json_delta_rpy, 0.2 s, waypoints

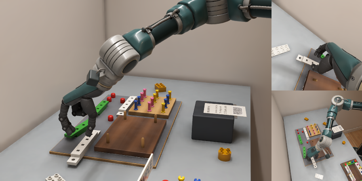R 443 -616 70, 0 0 -100, 52 -85 0, 33, tips 15 23 124, 24 71 125, 6 72 125, -10 40 66, -21 39 60. Base. Camera 829 74 443, -60 -73 -33, -77 64 0

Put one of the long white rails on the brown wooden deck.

{"arm": {"position": {"x": 4.1, "y": 1.8, "z": -10.0}, "rotation": {"roll": -0.6, "pitch": 0.3, "yaw": 5.0}, "thumb": {"thumb_x": 0.0, "thumb_y": -0.5, "thumb_z": 0.5}, "index": {"index_x": 0.3, "index_y": -0.3, "index_z": 0.4}, "middle": {"middle_x": 0.0, "middle_y": 0.3, "middle_z": 0.5}, "ring": {"ring_x": 0.1, "ring_y": 0.1, "ring_z": -0.4}, "little": {"little_x": 0.6, "little_y": 0.0, "little_z": 0.1}}, "base": {"forward": -0.2, "left": -0.1, "turn_left": 0.0}}
